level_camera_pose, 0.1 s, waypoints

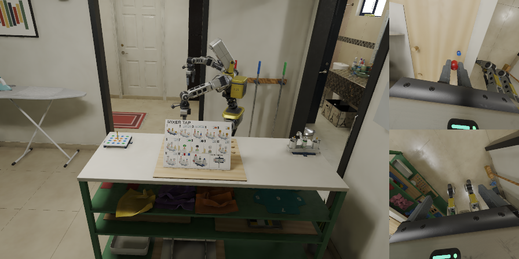R -20 665 2374, 0 100 0, 39 0 92, 110. L -51 776 1676, 0 100 0, 9 0 100, 16. Base. Camera 927, 1 44 90, 100 -3 0
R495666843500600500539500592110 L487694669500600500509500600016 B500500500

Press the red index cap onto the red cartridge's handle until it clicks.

L487694669500600500509500600000 B436496575
